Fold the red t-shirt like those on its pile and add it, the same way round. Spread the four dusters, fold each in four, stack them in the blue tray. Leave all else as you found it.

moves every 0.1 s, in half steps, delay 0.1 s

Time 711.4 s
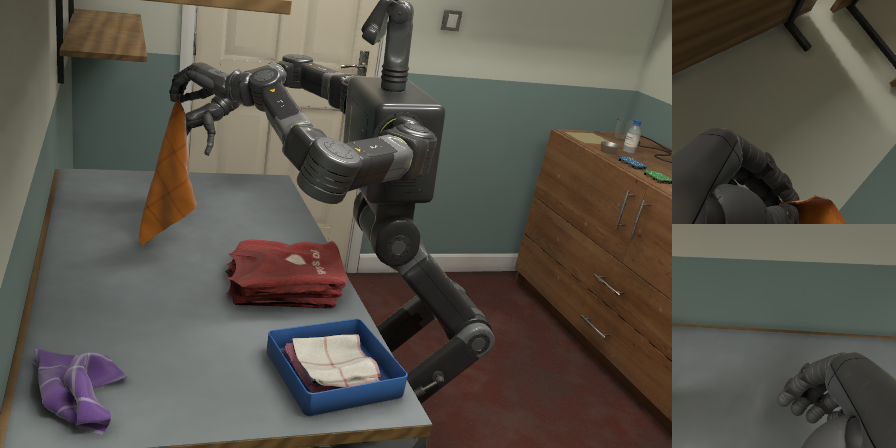C524 R426658696503582443400500494060t515509625i521584626m504585625r488585622l472587609e485618796 L429609638434571525566570474000t514452624i520442624m504443626r487448622l472446609e512610551

hold
hold
hold
hold
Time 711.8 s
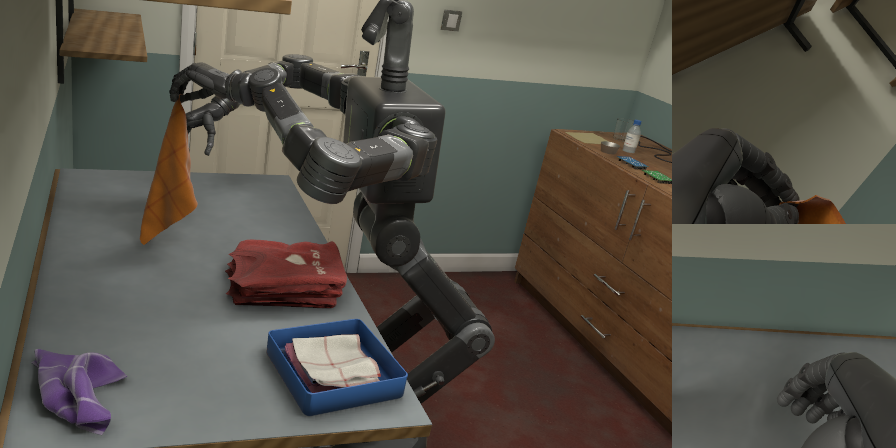C524 R426658696503582443400500494060t515509625i521584626m504585625r488585622l472587609e485618796 L429609638434571525566570474000t514452624i520442624m504443626r487448622l472446609e512610551

hold
hold
hold
hold
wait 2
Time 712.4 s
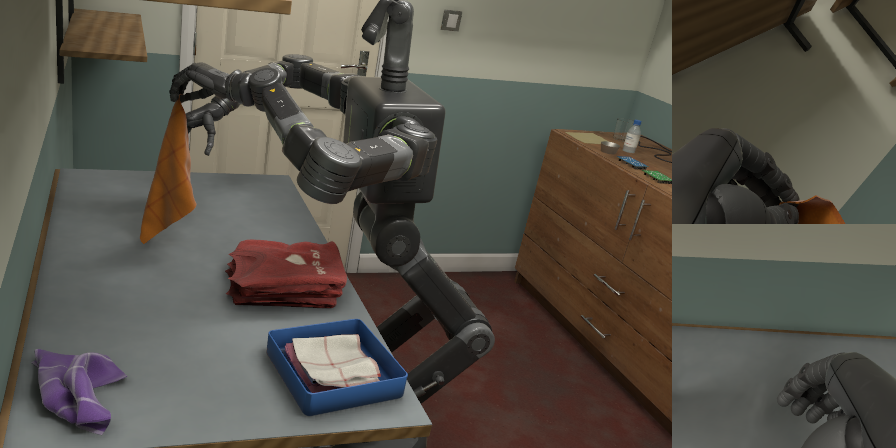C524 R426658696503582443400500494060t515509625i521584626m504585625r488585622l472587609e485618796 L429609638434571525566570474000t514452624i520442624m504443626r487448622l472446609e512610551

hold
hold
hold
hold
